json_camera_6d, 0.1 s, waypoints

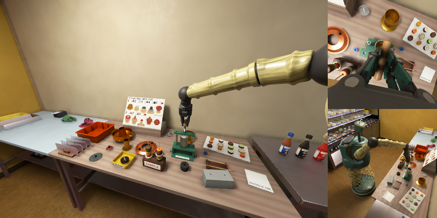R 151 93 770, 11 78 61, 96 9 -28, 18. Base. Camera 1451, 0 -95 -32
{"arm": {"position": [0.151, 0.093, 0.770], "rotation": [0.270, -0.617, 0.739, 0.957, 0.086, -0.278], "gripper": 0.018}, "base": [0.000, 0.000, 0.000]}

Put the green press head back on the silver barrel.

{"arm": {"position": [0.157, 0.081, 0.796], "rotation": [0.263, -0.624, 0.736, 0.959, 0.084, -0.272], "gripper": 0.010}, "base": [0.000, 0.000, 0.001]}
